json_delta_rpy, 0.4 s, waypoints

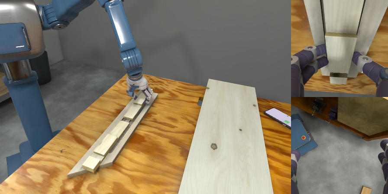R 515 -397 210, 24 33 -92, 88 -47 6, 126, tips 0 -75 146, 12 74 147, -12 74 147. L 523 438 45, -17 31 -93, -83 -56 -3, 35, tips 0 27 146, 12 -26 147, -12 -25 147. Camera 1152 16 532, -69 49 -53, 56 83 4

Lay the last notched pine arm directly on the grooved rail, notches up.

{"right": {"position": {"x": -0.2, "y": -0.1, "z": -0.3}, "rotation": {"roll": -0.1, "pitch": 0.0, "yaw": 0.0}, "thumb": {"thumb_x": 0.0, "thumb_y": 0.1, "thumb_z": 0.0}, "index": {"index_x": 0.0, "index_y": -0.1, "index_z": 0.0}, "middle": {"middle_x": 0.0, "middle_y": -0.1, "middle_z": 0.0}}, "left": {"position": {"x": -0.6, "y": -0.4, "z": -7.6}, "rotation": {"roll": 0.0, "pitch": -0.1, "yaw": 0.0}, "grip": 0.16, "thumb": {"thumb_x": 0.0, "thumb_y": -14.1, "thumb_z": -4.3}, "index": {"index_x": 0.0, "index_y": 10.8, "index_z": -2.8}, "middle": {"middle_x": 0.0, "middle_y": 12.5, "middle_z": -3.6}}}
